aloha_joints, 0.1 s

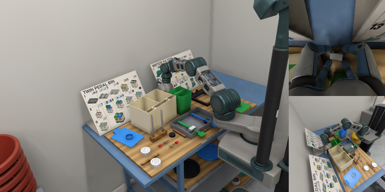R joints -21 31 57 58 -19 65 144, 723 27 37, 1 14 -99, -73 -68 -10, 52, tips 0 -36 157, 35 0 157, 0 35 157, -35 0 157. Torso joints 576. Base. Camera -431 1003 926, 72 -50 -48, -61 -79 -10
[-0.365, 0.549, 0.989, 1.011, -0.334, 1.140, 2.506, 0.33, 0.000, -0.036, 0.157, 0.035, 0.000, 0.157, 0.000, 0.035, 0.157, -0.035, 0.000, 0.157, 0.576, 0.000, 0.000, 0.000]

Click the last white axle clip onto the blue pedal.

[-0.367, 0.550, 0.989, 1.012, -0.332, 1.137, 2.504, 0.28, 0.000, -0.032, 0.157, 0.032, 0.000, 0.157, 0.000, 0.031, 0.157, -0.031, 0.000, 0.157, 0.576, 0.000, 0.000, 0.000]
